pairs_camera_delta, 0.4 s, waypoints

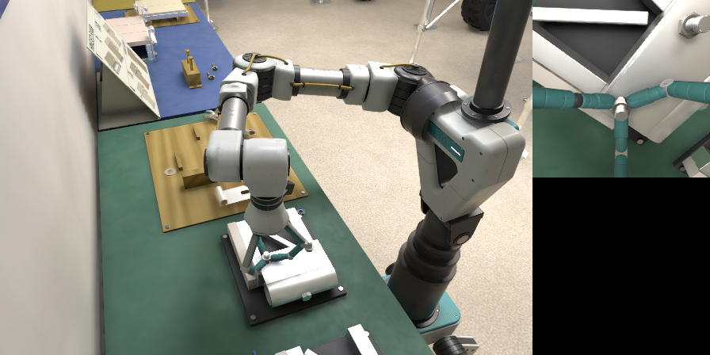R 0 192 818, 0 75 67, 46 59 -66, 14, tips 0 -13 166, 12 6 167, -12 7 167. Base. Camera 730, 0 -75 -66

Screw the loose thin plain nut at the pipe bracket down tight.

position x=+0 y=+0 z=+0 rotation rx=+0.0 ry=-12.7 rz=-11.2 grip=+2 thumb thumb_x=+0 thumb_y=-2 thumb_z=+0 index index_x=+1 index_y=+0 index_z=+0 middle middle_x=-1 middle_y=+1 middle_z=+0 | base forward=+0 left=+0 turn_left=+0.0
